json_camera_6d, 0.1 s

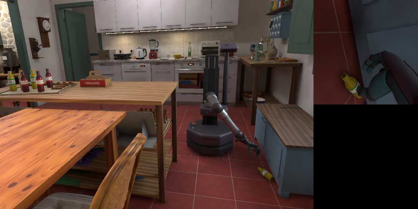R 922 476 2030, 16 94 -31, 97 -10 22, 42, tips 15 18 124, 24 75 125, 6 75 125, -10 40 66, -21 39 59. Base. Camera 1190, -4 -96 -27
{"arm": {"position": [0.922, 0.476, 2.030], "rotation": [-0.178, 0.333, 0.926, 0.970, -0.098, 0.221], "gripper": 0.042, "thumb": [0.015, 0.018, 0.124], "index": [0.024, 0.075, 0.125], "middle": [0.006, 0.075, 0.125], "ring": [-0.010, 0.040, 0.066], "little": [-0.021, 0.039, 0.059]}, "base": [0.000, 0.000, 0.000]}

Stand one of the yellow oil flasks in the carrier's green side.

{"arm": {"position": [0.923, 0.498, 2.037], "rotation": [-0.178, 0.333, 0.926, 0.970, -0.098, 0.221], "gripper": 0.042, "thumb": [0.015, 0.018, 0.124], "index": [0.024, 0.075, 0.125], "middle": [0.006, 0.075, 0.125], "ring": [-0.010, 0.040, 0.066], "little": [-0.021, 0.039, 0.059]}, "base": [0.000, 0.000, 0.000]}
